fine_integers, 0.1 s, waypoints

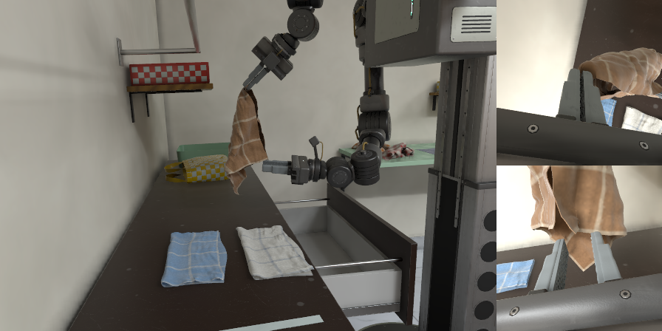R 471 -79 950, 97 -20 11, -22 -97 14, 28. L 516 -76 1188, 67 -34 -66, -71 0 -71, 2. Base. Camera 641 912 1162, -11 -97 -20, -99 12 -4
47144,-7934,95014,19420,-587,21295,2784,51605,-7576,118763,-17101,19780,-10862,200,0,0,0

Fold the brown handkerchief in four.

47144,-7934,96014,19444,-526,21215,2784,51659,-7574,118700,-17162,19761,-10851,294,-1,0,0
